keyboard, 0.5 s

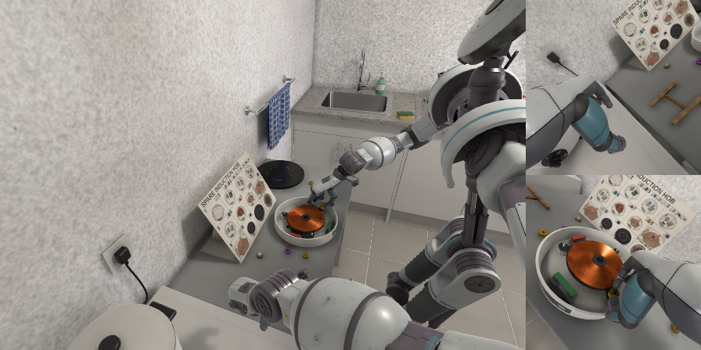R 232 871 1011, -1 100 -3, -100 0 5, 8, tips 24 37 133, 27 76 135, 9 56 79. L -67 747 433, -1 100 0, 77 1 -63, 50, tips 21 -10 153, 21 -106 155, 8 -54 93. Base. Camera 1702, -2 56 83, 100 4 0

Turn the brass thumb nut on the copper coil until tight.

R> d2 r1 w1 e58 x8 L> x1
